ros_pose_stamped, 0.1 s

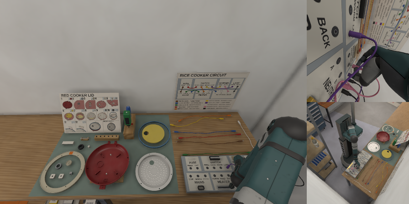R 455 -325 55, 16 -81 -56, 98 19 0, 0, tips 19 35 107, 18 56 109, 6 45 63. Base. Camera 23 181 883, 74 8 -66, 10 -99 0
pose: {position: {x: 0.4551, y: -0.3247, z: 0.0545}, orientation: {x: 0.561, y: 0.683, z: -0.297, w: 0.361}}
gripper: {position: 0.0000}
thumb: {thumb_x: 0.0185, thumb_y: 0.0354, thumb_z: 0.1069}
index: {index_x: 0.0184, index_y: 0.0557, index_z: 0.1089}
middle: {middle_x: 0.0064, middle_y: 0.0449, middle_z: 0.0629}
base: {forward: 0.0000, left: 0.0000, turn_left: 0.000}

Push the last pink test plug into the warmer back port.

pose: {position: {x: 0.4541, y: -0.3238, z: 0.0525}, orientation: {x: 0.561, y: 0.683, z: -0.298, w: 0.361}}
thumb: {thumb_x: 0.0208, thumb_y: 0.0570, thumb_z: 0.0927}
index: {index_x: 0.0235, index_y: 0.0359, index_z: 0.0940}
middle: {middle_x: 0.0064, middle_y: 0.0444, middle_z: 0.0637}
base: {forward: -0.0001, left: 0.0000, turn_left: 0.000}
